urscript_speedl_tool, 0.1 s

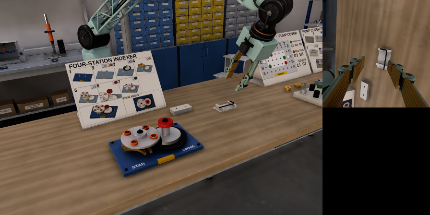R 313 341 969, -20 87 45, 36 49 -79, 70. Camera 494, -3 43 90, 100 6 0

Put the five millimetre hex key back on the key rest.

speedl(in_tool([-0.001, -0.003, -0.002, 0.00, 0.00, 0.00]), a=5)
rq_move(153)
